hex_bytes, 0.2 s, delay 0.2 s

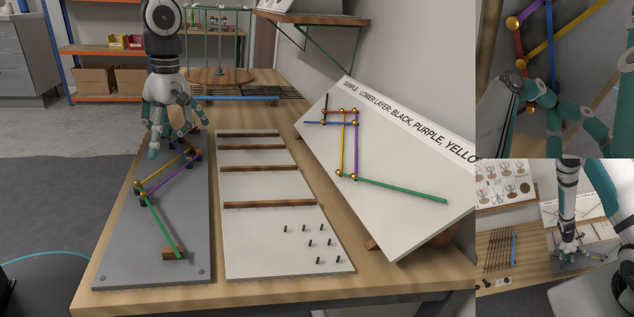R -146 284 596, 0 100 0, -91 0 41, 5, tips 0 -10 132, 106 -35 135, 7 9 132, -7 8 132, -102 -33 138. Camera 320, 2 49 87, 100 -4 0

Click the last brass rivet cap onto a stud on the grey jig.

7FF7FE833800800800FD7800800800800800800800800800800800800800800800
